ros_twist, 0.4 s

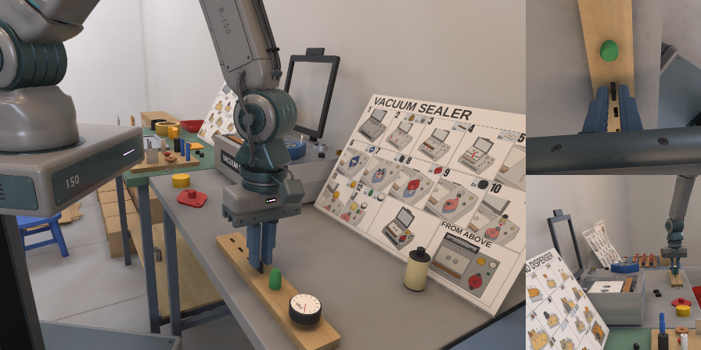R 509 -115 40, 0 0 -100, -81 -58 0, 11. Camera 559 -583 337, -10 94 -32, 99 12 3

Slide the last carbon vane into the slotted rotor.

twist: {linear: {x: 0.000, y: 0.000, z: 0.027}, angular: {x: 0.00, y: 0.00, z: 0.00}}
gripper: {position: 0.000}
